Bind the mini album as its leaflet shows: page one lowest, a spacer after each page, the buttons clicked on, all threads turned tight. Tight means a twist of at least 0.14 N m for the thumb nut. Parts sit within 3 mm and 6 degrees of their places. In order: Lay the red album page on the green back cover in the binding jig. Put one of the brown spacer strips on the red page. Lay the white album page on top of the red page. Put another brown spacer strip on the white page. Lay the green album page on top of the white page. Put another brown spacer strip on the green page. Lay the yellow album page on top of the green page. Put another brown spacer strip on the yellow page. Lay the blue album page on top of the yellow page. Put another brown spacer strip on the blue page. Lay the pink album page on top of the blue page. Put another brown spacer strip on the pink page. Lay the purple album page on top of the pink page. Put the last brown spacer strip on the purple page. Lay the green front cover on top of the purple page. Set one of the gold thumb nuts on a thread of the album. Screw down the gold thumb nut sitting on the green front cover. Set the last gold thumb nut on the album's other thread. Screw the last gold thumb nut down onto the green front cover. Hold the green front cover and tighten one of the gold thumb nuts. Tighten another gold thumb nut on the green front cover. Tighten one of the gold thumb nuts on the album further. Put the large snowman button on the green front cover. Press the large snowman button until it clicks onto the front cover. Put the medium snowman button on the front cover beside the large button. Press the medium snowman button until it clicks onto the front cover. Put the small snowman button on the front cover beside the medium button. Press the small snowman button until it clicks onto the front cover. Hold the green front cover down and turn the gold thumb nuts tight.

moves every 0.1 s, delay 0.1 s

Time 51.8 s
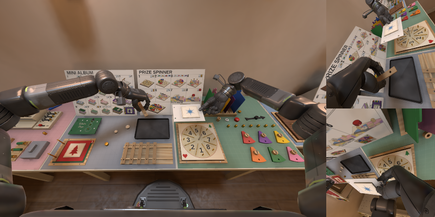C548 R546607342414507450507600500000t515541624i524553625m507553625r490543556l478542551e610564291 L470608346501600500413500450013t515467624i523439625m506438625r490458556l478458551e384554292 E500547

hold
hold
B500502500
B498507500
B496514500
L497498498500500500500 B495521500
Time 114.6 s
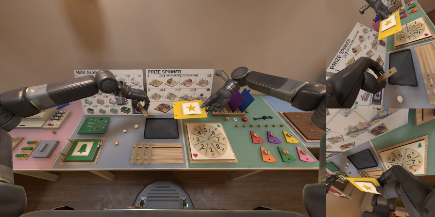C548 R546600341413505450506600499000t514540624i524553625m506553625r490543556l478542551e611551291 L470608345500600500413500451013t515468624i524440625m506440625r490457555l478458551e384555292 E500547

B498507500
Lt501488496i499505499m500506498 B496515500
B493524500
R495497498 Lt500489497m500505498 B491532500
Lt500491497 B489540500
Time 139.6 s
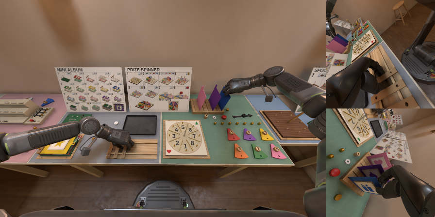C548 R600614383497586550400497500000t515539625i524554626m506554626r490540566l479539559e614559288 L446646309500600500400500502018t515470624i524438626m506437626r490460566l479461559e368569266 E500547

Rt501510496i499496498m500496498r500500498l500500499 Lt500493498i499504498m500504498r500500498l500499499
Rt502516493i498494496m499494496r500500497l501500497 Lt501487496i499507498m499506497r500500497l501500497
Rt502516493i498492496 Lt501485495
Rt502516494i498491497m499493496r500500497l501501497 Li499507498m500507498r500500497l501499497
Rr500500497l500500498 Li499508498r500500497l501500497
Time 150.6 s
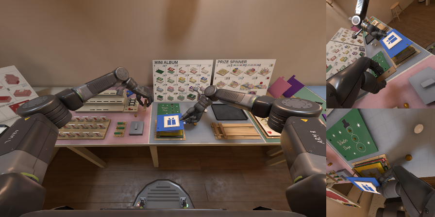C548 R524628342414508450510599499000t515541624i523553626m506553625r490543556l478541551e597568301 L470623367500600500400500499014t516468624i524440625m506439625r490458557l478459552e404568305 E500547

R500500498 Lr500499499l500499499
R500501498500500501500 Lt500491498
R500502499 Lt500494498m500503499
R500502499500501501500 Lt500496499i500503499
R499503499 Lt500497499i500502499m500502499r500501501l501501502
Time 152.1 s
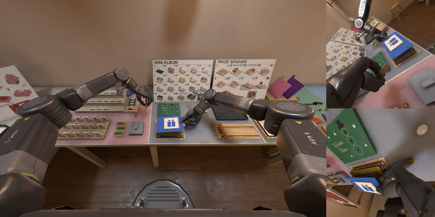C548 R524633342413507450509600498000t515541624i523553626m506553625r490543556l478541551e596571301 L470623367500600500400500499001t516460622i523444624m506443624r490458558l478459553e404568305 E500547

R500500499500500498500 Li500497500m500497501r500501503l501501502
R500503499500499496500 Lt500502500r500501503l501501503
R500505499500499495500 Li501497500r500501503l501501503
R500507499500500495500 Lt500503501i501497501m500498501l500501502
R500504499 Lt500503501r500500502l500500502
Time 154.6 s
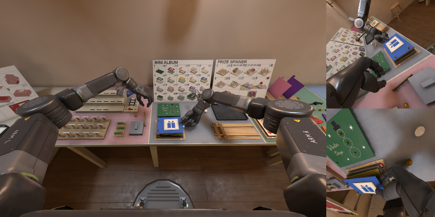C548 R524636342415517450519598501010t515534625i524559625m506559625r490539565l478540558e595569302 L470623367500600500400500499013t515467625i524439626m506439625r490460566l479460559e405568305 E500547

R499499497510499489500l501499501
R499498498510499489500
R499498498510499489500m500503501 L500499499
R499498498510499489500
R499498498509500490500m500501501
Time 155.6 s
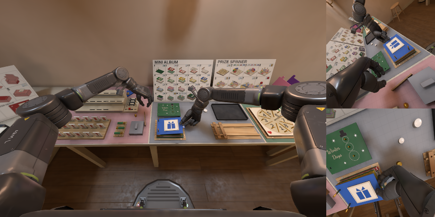C548 R527637342427554458547584527012t515534625i524560625m506562626r490540566l479539560e599554302 L470623367500600500400500499013t515467625i524439626m506439625r490460566l479460559e404568305 E500547

R516482503503497499500m500498500 L501499497
R514482502509490496500i500499500 L508499487
R509484500515482494500 L515500476500500501500e492496497
R504488498519476492500 L519501472
R501492496521474491500 L519501472499500501500
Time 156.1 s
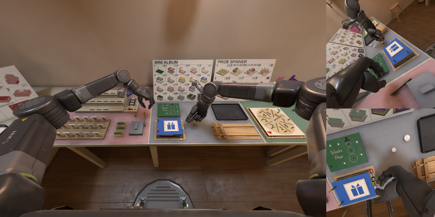C548 R535629343440566455545575549010t515534625i524559625m506560626r490540566l479539560e602546299 L475623360499600500400499500013t515467625i524439626m506439625r490460566l479460559e401567304 E500547

R500494495522473491500e501483497 L519501471e499501500
R500494494522473491500 L519500472500499501500e496498498
R499494494522473491500e506493494 L519500472e498498499
R500495494522474491500e511502492 L519501473e500499500
R501495494523473491500 L517505476
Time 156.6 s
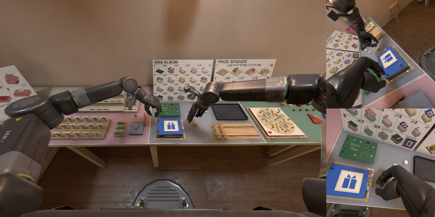C548 R536628341475590465518539590010t515534625i524559625m506560626r490540566l479539560e605540296 L485624346498600500400498499013t515467625i524439626m506439625r490460566l479460559e400567303 E500547

R500495493522473491500 L513507481499500501500
R500495493522473492500e514508489 L507511488
R501496493521475492500e517514486 L502513495e501504500
R501497495513485495500e511511491 L500509499e501505500
hold
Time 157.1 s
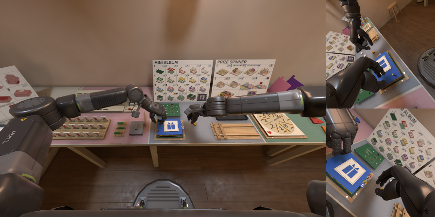C548 R537626340498600496478504597010t515534625i524559625m506560626r490540566l479539560e611543291 L490629339497600499400497499013t515467625i524439626m506439625r490460566l479460559e401568303 E500547

hold
R499500500500500500500
hold
L500497499
L500489499501500498500
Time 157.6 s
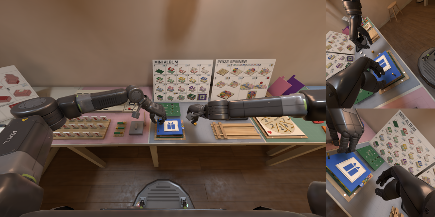C548 R538626340500600500473500596010t515534625i524559625m506560626r490540566l479539560e612544290 L490629339497600499400497499013t515467625i524439626m506439625r490460566l479460559e401569303 E500547

L497483501501500497500
L485492513500498498500
L474505525500495499500
R499499499 L468513531500494500500
L467513532500494500500
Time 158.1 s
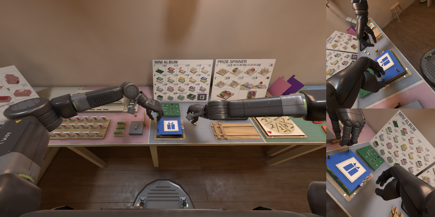C548 R538626340500600500473500596010t515534625i524559625m506560626r490540566l479539560e612544290 L484627345500600500400500495013t515467625i524439626m506439625r490460566l479460559e398569302 E500547

L468512531500493500500
L471511529500494500500e500503498
L482507517500497500500
L494501505
hold
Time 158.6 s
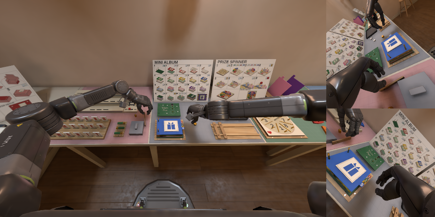C548 R538626339500600500473500596010t515534625i524559625m506560626r490540566l479539560e612544290 L469633360500600499401500485013t515467625i524439626m506439625r490460566l479460559e398572300 E500547

hold
hold
Lt500505501i500494502m500503498
Lt500518502i499480503m499514485
Lt500532501i495466500m499518468
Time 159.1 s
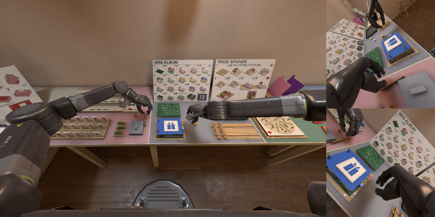C548 R538626339500600499473500596010t515534625i524559625m506560626r490540566l479539560e612544290 L469633360500600499401500485020t515473626i524432628m506444621r490460566l479460559e398572300 E500547

Lt500535498i491464496m499512459
Lt501526497i493475495m500504469
Lt500516497m501501484
Lt500508498i499496499m501501494
Lm501499495
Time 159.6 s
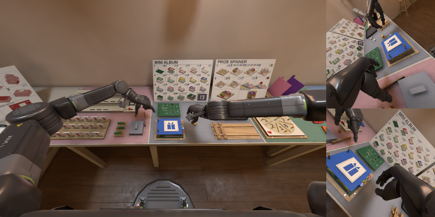C548 R537626339500600500473500596010t515534625i524559625m506560626r490540566l479539560e612544290 L469633360500600499401500485069t515510624i516395624m506457578r490460566l479460559e398572300 E500547

hold
Lt500491501i499512502m500499498
Lt500485502
Lt500485499i500511501
Lt500487492i500509495
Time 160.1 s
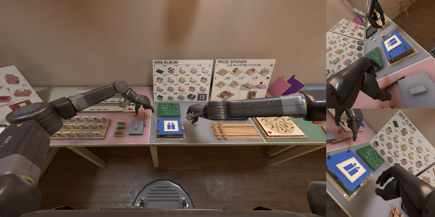C548 R537626339500600500473500596010t515534625i524559625m506560626r490540566l479539560e612544290 L469633360500600499401500485052t515498624i515406626m506456574r490460566l479460559e398572300 E500547

Lt500488485i500511489
Lt501490485i501512483
Lt501490489i501510486
Lt500495495i501509493
Lt500495498i500503498
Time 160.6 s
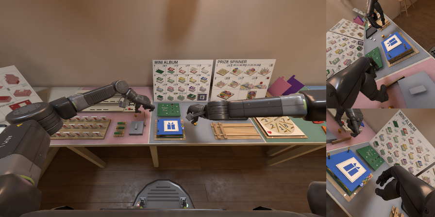C548 R537626339500600499473500596010t515534625i524559625m506560626r490540566l479539560e612544290 L469633360500600499401500485028t516482607i516423608m506456574r490460566l479460559e398572300 E500547

Lt500500499
Lt500497499i500502499m500500499l500500499
Lt500501500i500502500m500501500l500501500
Lm500501500
Lt501497500i501504499m500500499r500500499l500500499
Lt500501500i500501500m500499500r500500501l500500501
Lt500497499i500503499m500499499r500500499l500500499
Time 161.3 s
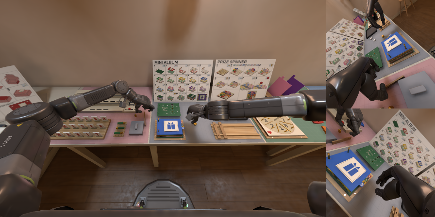C548 R537626339500600500473500596010t515534625i524559625m506560626r490540566l479539560e612544290 L469633360500600499401500485021t516479606i517429607m506457573r490460565l479461559e398572300 E500547

Lt500500501i499498501m500500501r500500501l500500501
Li500498501
Lt500500501
L499504500
L498515500
L498523500
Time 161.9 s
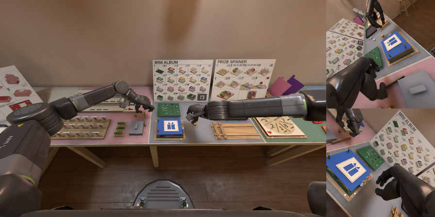C548 R537626339500600500473500596010t515534625i524559625m506560626r490540566l479539560e612544290 L469635360500600499401500485021t516478607i517427608m506457574r490460566l479461560e398572300 E500547

L498525500
L498521500
L499516499
L500513499
L500512499
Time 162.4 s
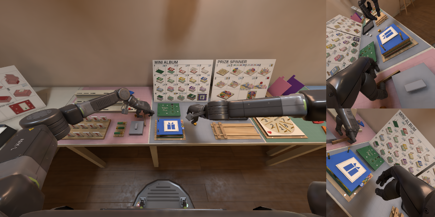C548 R537626339500600500473500596010t515534625i524559625m506560626r490540566l479539560e612544290 L468648361500600499401500485021t516478607i517427608m506457574r490460566l479461560e401579300 E500547

L500509500
L502504500
L505500500
L505499500
L505498500
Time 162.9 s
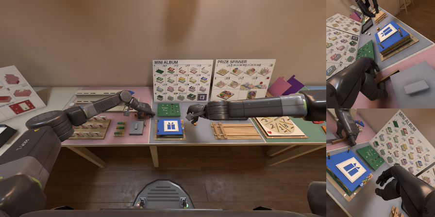C548 R537626339500600500473500596010t515534625i524559625m506560626r490540566l479539560e612544290 L470650361500600499401500485021t516478607i517427608m506457574r490460566l479461560e403581300 E500547

L504498500
L504499500e503497503
L504499500
L503498499
L498497498
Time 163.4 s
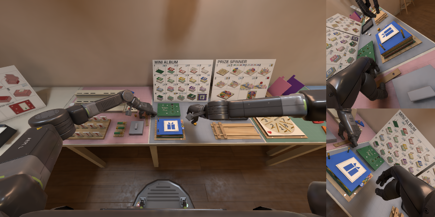C548 R537626339500600499473500596010t515534625i524559625m506560626r490540566l479539560e612544290 L472650361500600499401500485021t516478607i517427608m506457574r490460566l479461560e404580301 E500547

L494496498
L493496498
L494497498
hold
hold
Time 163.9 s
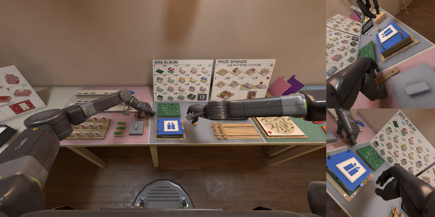C548 R538626339500600500473500596010t515534625i524559625m506560626r490540566l479539560e612544290 L470649361500600499401500485021t516478607i517427608m506457574r490460566l479461560e402580300 E500547

L500499499
hold
L500500498t501498500i500502500
L499503496t500497499i500503499m500500499r500500499l500500499
L498506495t501498500i500502500m500500501r499500500l501500500
L499506497t500499499i500501499m500499500
L500505499t500496499i500504499m500500498r500500498l500500499
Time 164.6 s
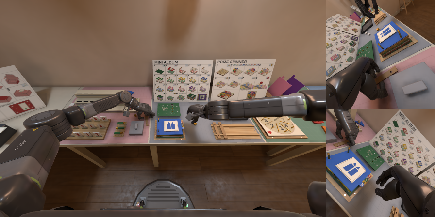C548 R537626339500600500473500596010t515534625i524559625m506560626r490540566l479539560e612544290 L469651360500600499401500485018t517476606i517430607m506457574r490460566l479461559e401580300 E500547

L500504500t500500499i500501500m500500499r501500500l499500500
L500503500t500499500i500503500r500500499l500500499
L500501499t500501501i500500501m500500502r500500501l501500501
Lt500499500i500502500m500500501l501500500
Lt501500501i500499501
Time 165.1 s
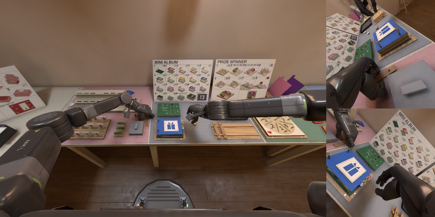C548 R537626339500600500473500596010t515534625i524559625m506560626r490540566l479539560e612544290 L469653360500600499401500485014t517474606i517433607m506457574r490460566l479461559e402582300 E500547

hold
Lt500496501i500504501
Lt500495500
hold
L499501499i501505500
Li501505500
Lt500499500
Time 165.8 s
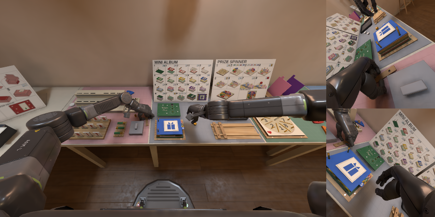C548 R537626340500600499473500596010t515534625i524559625m506560626r490540566l479539560e612544290 L469653360500600499401500485007t517469606i518438608m506457574r490460566l479461559e402582300 E500547

Li499500500
Lt501500499i500501499m500500499r500500499
Lt501498498i501503498m500500497r500500497l500500497
Li501503499
Lt500497499i500504499m500500497r500500497
Lm500500497r500500497l501499498
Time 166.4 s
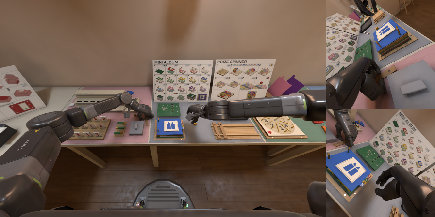C548 R537626340500600499473500596010t515534625i524559625m506560626r490540566l479539560e612544290 L469653360500600499401500485006t518468606i519439607m506457571r490460563l479461557e402582300 E500547

Lm500500497l501499498
Lt500498499m500500497r500500497l501499498
Lm500500497r500499497l500500498
L500499499
L499495499m500499498l500499498
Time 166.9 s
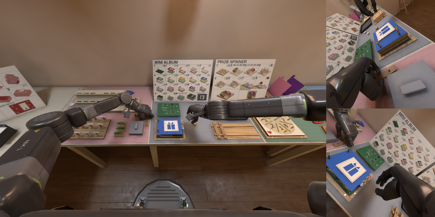C548 R537626340500600500473500596010t515534625i524559625m506560626r490540566l479539560e612544290 L469653360500600499401500485005t518468606i518439607m506456566r490460559l479460553e402582300 E500547

L499491499
L500489500m500499498r499499499l500499499
L501489499
L500489499
L500485499
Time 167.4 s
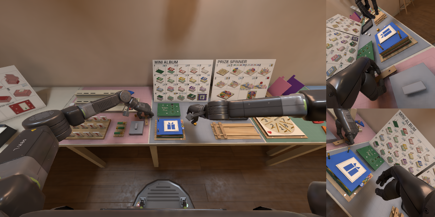C548 R537626339500600500473500596010t515534625i524559625m506560626r490540566l479539560e612544290 L469648360500600499401500485006t518468606i518439608m506455564r490459558l478459552e401579300 E500547

L500476499e494486501
L500468500e493481502
L500465499
L499465499
L499465499
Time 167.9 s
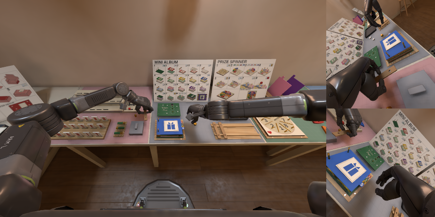C548 R537626339500600499473500596010t515534625i524559625m506560626r490540566l479539560e612544290 L469632360500600500401500485006t518468606i518439608m506455564r490459558l478459552e397571300 E500547

L500472499
L500486499
hold
hold
L500499499
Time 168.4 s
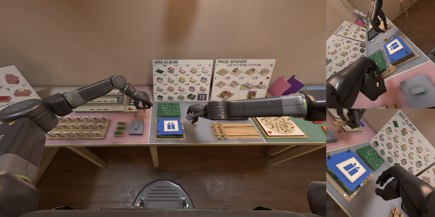C548 R538626339500600499473500596010t515534625i524559625m506560626r490540566l479539560e612544290 L469625360500600499401500485006t518468606i518439608m506455564r490459558l478459552e396568300 E500547

L504499495
L513500487500502500500
L520501481499505499500
L522501479499505499500e504499503
L522500479499505499500
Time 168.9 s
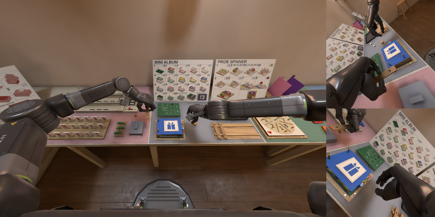C548 R538626339500600500473500596010t515534625i524559625m506560626r490540566l479539560e612544290 L475626354501600498401501489006t518468606i518439608m506455564r490459558l478459552e397569300 E500547

L522500479499505499500
L521501479498505499500
L521502479498505499500
L519504481499504499500
L515507485499503499500
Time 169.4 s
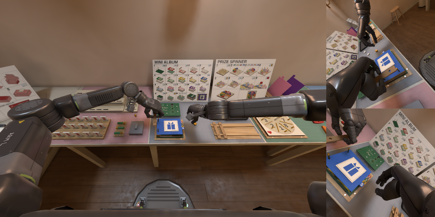C548 R537626339500600499473500596010t515534625i524559625m506560626r490540566l479539560e612544290 L487627343502600496400502499006t518468606i518439608m506455564r490459558l478459552e400569302 E500547

L509509491499502500500
L504511495
L501511498
hold
L499500499
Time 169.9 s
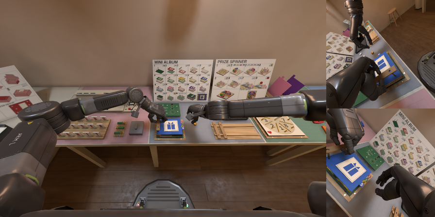C548 R537626339500600499473500596010t515534625i524559625m506560626r490540566l479539560e612544290 L491633340502600495400502501006t518468606i518439608m506455564r490459558l478459552e402573303 E500547

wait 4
L499499500
hold
hold
hold
L500501499
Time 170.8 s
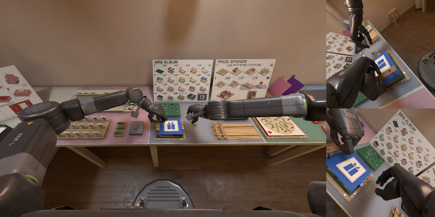C548 R537626339500600500473500596010t515534625i524559625m506560626r490540566l479539560e612544290 L490632340502600495400502501006t518468606i518439608m506455564r490459558l478459552e402573303 E500547

L499503499501501500500
L499504499501501501500t499499499i501505498r500499500
L499504499
L500504499
L500504499
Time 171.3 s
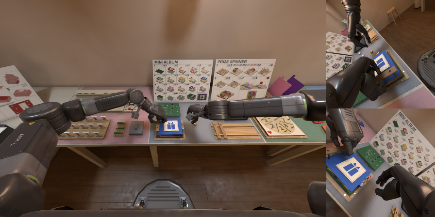C548 R537626339500600500473500596010t515534625i524559625m506560626r490540566l479539560e612544290 L490635340501600496400501502006t517468606i518439608m506455564r490458558l478459552e403574303 E500547

L500503499
L499502499
L499502499
L499503499
hold
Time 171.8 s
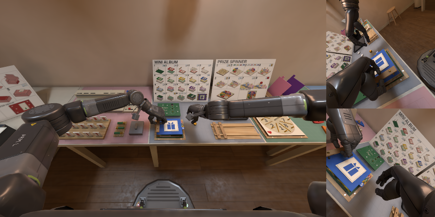C548 R537626339500600500473500596010t515534625i524559625m506560626r490540566l479539560e612544290 L490637340501600495400501502006t517468606i518439608m506455564r490458558l478459552e403575303 E500547

hold
hold
L500503499502499499500e498499499
L499508499503499498500
L499510498503499497500
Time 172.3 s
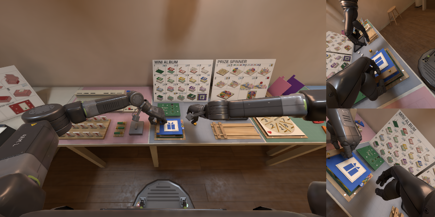C548 R537626339500600500473500596010t515534625i524559625m506560626r490540566l479539560e612544290 L490639340502600497400502501006t517468606i518439608m506455564r490458558l478459552e403575302 E500547

L499509498503499497500
L500507499
L500505500
hold
hold
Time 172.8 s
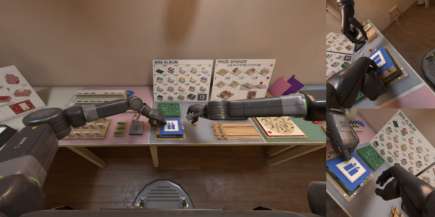C548 R537626339500600499473500596010t515534625i524559625m506560626r490540566l479539560e612544290 L490643340505600500400505500006t517468606i518439608m506455564r490458558l478459552e402578301 E500547

hold
Li500502499
Lt500500499i500501500
Lt500501500i500499500
Lt500502500i500498500
Lt500503501i500497500
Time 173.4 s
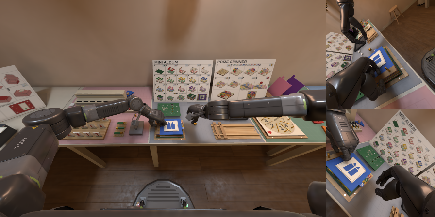C548 R537626340500600499473500596010t515534625i524559625m506560626r490540566l479539560e612544290 L490643340505600500400505500007t517469606i518439608m506455564r490458558l478459552e402578301 E500547

Lt500504500i500496500m500500501r500500501l500500501
Lt500504500i499495500m500501505r500502503l500501504
Lm500501507r500503504l500501503
Lt500501500m500501507r500503504l500500503
Lm500500505r500501503l500500502
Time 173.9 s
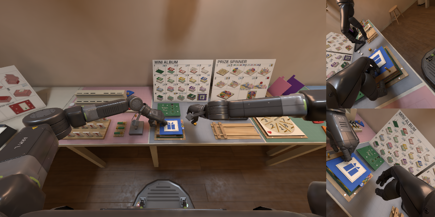C548 R537626339500600500473500596010t515534625i524559625m506560626r490540566l479539560e612544290 L490643340505600500400505500015t517474606i517433608m506456570r490460561l478460555e402578301 E500547

Lm500500503
Lm500500502r500500503l500500502
Lr500499503
Lr500499504
Lr500498503l501501502
L499493499r500498503
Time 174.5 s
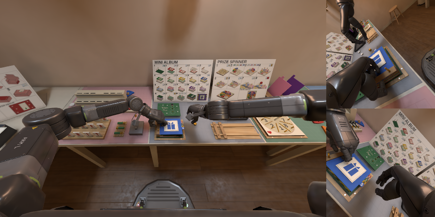C548 R537626340500600500473500596010t515534625i524559625m506560626r490540566l479539560e612544290 L490643340505600501400505500015t517474606i517432608m506457574r490460565l478459558e402578301 E500547

L499482499l501501501
L500474499r501500500
L500472499r500501499
L500472499e497484503
L500472499r500501499
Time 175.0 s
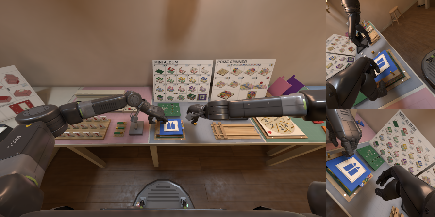C548 R537626339500600499473500596010t515534625i524559625m506560626r490540566l479539560e612544290 L490632340505600501400505500015t517474606i517432608m506457574r490459567l479461559e399572301 E500547

L500478499r500500499
L500489499
hold
hold
hold
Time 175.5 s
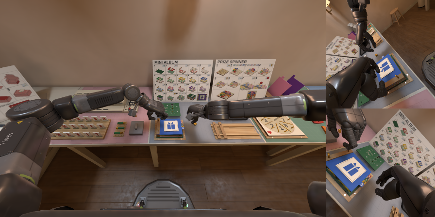C548 R537626340500600499473500596010t515534625i524559625m506560626r490540566l479539560e612544290 L491625340505600500400505500015t517474606i517432608m506457574r490460566l479461559e399569302 E500547

Lt501502504i500496505m500500504
Lt501512514i500485515m499495523
Lt500526518i502471517m498472544
Lt500531512i506471510m499448544
Lt498526503i506479501m500445527
Lt498514499i505490499m503462508
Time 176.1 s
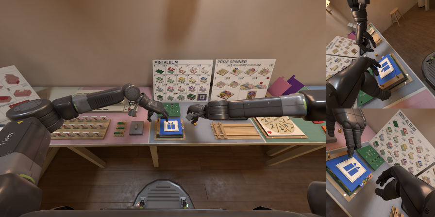C548 R537626340500600499473500596010t515534625i524559625m506560626r490540566l479539560e612544290 L491625340505600500400505500076t518502624i520401625m504421623r490460566l479461559e399569302 E500547

Lt498507499m502483500
hold
hold
hold
R518492502503491498500t500501500i500499500m500499500e517501482 L499491481t500496501i500505500m500505500
R537486504507483496500e532502463 L499483463500500501500t500490501i500510500m500510500
